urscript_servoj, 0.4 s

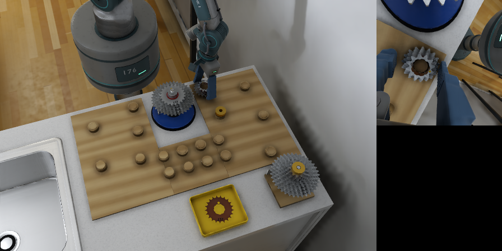R joints -30 31 125 -6 34 -55, 374 183 29, -12 -14 -98, -99 -2 12, 83. Torso joints 261. Base. Camera 1186 -298 1160, -48 26 -84, 47 88 0
servoj([-0.5280, 0.5470, 2.1858, -0.1120, 0.5867, -0.9680])
rq_move(20)
set_torso([0.261])
set_base([0.000, 0.000, 0.0000])

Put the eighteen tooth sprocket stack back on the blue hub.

servoj([-0.5277, 0.5492, 2.1843, -0.1123, 0.5870, -0.9682])
rq_move(60)
set_base([0.000, 0.000, -0.0001])
